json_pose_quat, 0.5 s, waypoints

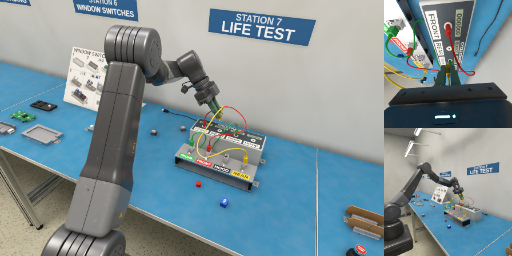R 698 -51 1024, 1 -58 -82, 100 1 0, 10. Base. Camera -61 -261 1498, 75 32 -57, 42 -91 4
{"arm": {"position": [0.698, -0.051, 1.024], "rotation": [0.216, 0.670, 0.678, -0.212], "gripper": 0.010}, "base": [0.000, 0.000, 0.000]}

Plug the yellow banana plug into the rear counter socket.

{"arm": {"position": [0.705, -0.053, 0.989], "rotation": [0.243, 0.663, 0.665, -0.243], "gripper": 0.000}}
